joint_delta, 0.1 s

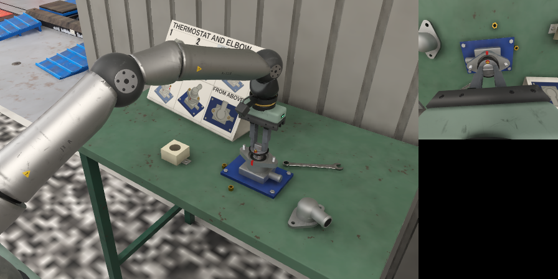R joints 6 58 -23 50 20 75 156, 710 -180 109, 0 0 -100, -1 100 0, 23. Torso joints 527. Base. Camera -43 -569 704, 66 49 -57, 59 -81 0

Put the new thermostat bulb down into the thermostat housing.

R499507501513502481497493 B500500500
